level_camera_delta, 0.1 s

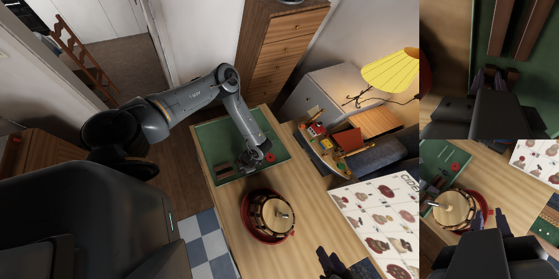R 384 577 -139, 26 79 56, 90 0 -43, 30. L 188 795 206, 0 100 0, -34 0 94, 23. Base. Camera 824, 0 90 44, 100 0 0

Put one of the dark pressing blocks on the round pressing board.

R500500500 L500491499500500500478 B500500500
